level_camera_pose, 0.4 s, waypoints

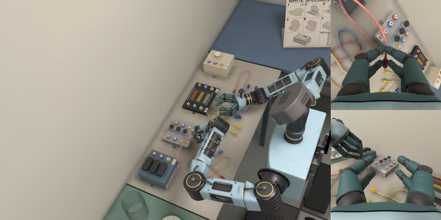R 89 1460 1183, -98 0 -22, -22 0 98, 48, tips 19 -32 131, 19 32 131, -19 32 131, -19 -32 131. L -33 1479 1028, -46 81 38, -13 -48 86, 0, tips 18 5 131, 19 -8 133, -19 -13 131, -19 10 132. Base. Camera 1615, -10 77 63, 99 13 0
R522865546402500478478500598048t500500500i500500500m500500500r500500500 L492870507454581538487452586000t500500500i500500500m500500500r500500500 B500500500

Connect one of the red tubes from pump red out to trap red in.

R522865546403500478478500597049 L488862506463546581521419556000t501487493i500523487m500519491r500479489
